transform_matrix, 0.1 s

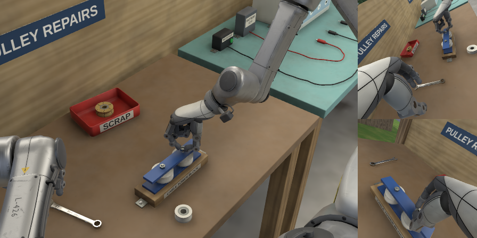R 559 -59 79, -1 15 -99, 91 41 5, 0, tips 18 39 122, 19 63 123, 7 48 68, -11 47 60. L 594 320 178, 0 0 -100, -57 82 0, 43, tips 14 -21 134, 26 -80 135, 7 -81 135, -11 -43 71. Base. Camera 12 628 861, 50 -61 -61, -77 -64 1
right matrix: -0.417 0.909 -0.011 0.559 0.898 0.413 0.151 -0.059 0.142 0.053 -0.988 0.079; gripper: 0.000; thumb: 0.018 0.039 0.122; index: 0.019 0.063 0.123; middle: 0.007 0.048 0.068; ring: -0.011 0.047 0.060
left matrix: -0.820 -0.572 -0.003 0.594 -0.572 0.820 -0.001 0.320 0.003 0.001 -1.000 0.178; gripper: 0.043; thumb: 0.014 -0.021 0.134; index: 0.026 -0.080 0.135; middle: 0.007 -0.081 0.135; ring: -0.011 -0.043 0.071
base: 0.000 0.000 0.000

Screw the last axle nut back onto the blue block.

right matrix: -0.759 0.647 -0.065 0.561 0.637 0.760 0.130 -0.060 0.133 0.057 -0.989 0.080; gripper: 0.002; thumb: 0.017 0.037 0.122; index: 0.018 0.064 0.123; middle: 0.007 0.047 0.068
left matrix: -0.821 -0.571 -0.002 0.594 -0.571 0.821 0.001 0.319 0.001 0.002 -1.000 0.179
